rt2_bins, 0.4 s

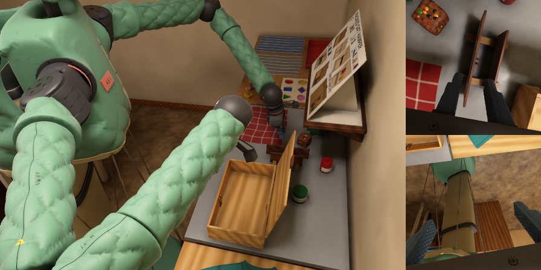R 420 -348 498, -42 11 -90, -22 -98 -1, 110. L 775 160 143, 25 -9 -96, -34 -94 0, 32. Base. Camera 451 -941 1129, -2 76 -65, 99 -6 -10

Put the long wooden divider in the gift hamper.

0 128 128 128 128 128 128 0 162 116 77 123 115 127 182 128 128 128
